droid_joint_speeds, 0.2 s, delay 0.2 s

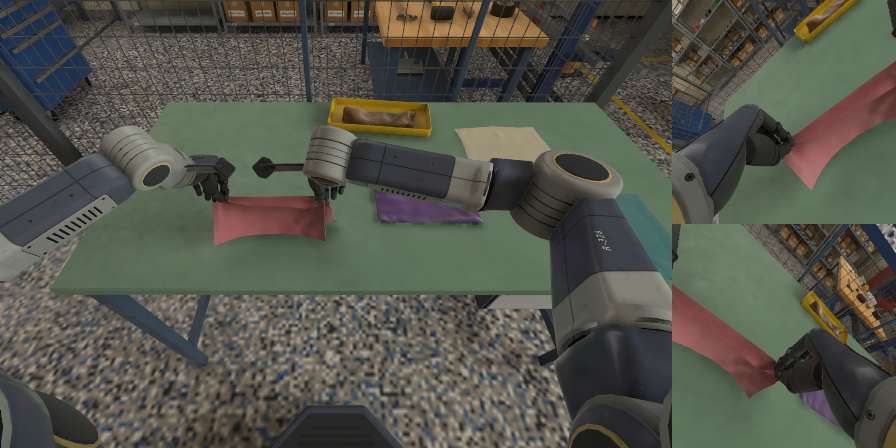R joints 11 82 -88 85 45 -78 72, 552 33 979, 2 0 -100, 100 8 2, 0, tips 17 43 123, 22 49 125, 5 50 126, -12 47 122, -28 49 110. L joints 60 78 -88 100 55 -64 41, 550 250 979, 2 0 -100, -100 6 -2, 0, tips 15 -47 123, 23 -51 126, 2 -47 126, -13 -47 121, -28 -49 110. Torso joints 600. Base. Head 0 52. Camera 110 2 1454, 61 0 -79, 0 -100 0

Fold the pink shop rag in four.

[0.16, 0.03, 0.07, 0.40, 0.02, -0.26, 0.15, 1.00, 0.000, 0.000, 0.000, 0.000, 0.000, 0.000, 0.000, 0.000, 0.000, 0.000, 0.000, 0.000, 0.000, 0.000, 0.000, 0.06, 0.05, 0.08, 0.33, 0.00, -0.22, 0.21, 1.00, 0.000, 0.003, 0.005, 0.000, 0.000, 0.000, 0.000, 0.000, 0.000, 0.000, 0.000, 0.000, 0.000, 0.000, 0.000, -0.001, 0.000, 0.000, 0.00, 0.00, 0.00]
